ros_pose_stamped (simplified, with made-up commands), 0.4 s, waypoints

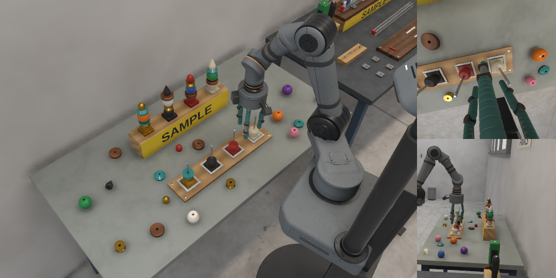R 428 -118 949, 0 1 -100, 32 -95 -1, 69. Base. Camera -16 763 2027, 38 -53 -76, -82 -58 0
pose: {position: {x: 0.4279, y: -0.1177, z: 0.9493}, orientation: {x: -0.987, y: -0.160, z: -0.001, w: 0.004}}
gripper: {position: 0.0687}
base: {forward: 0.0000, left: 0.0000, turn_left: 0.000}

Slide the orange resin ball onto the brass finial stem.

pose: {position: {x: 0.3967, y: -0.2591, z: 0.9158}, orientation: {x: -0.987, y: -0.159, z: 0.000, w: 0.000}}
base: {forward: 0.0000, left: -0.0001, turn_left: 0.000}
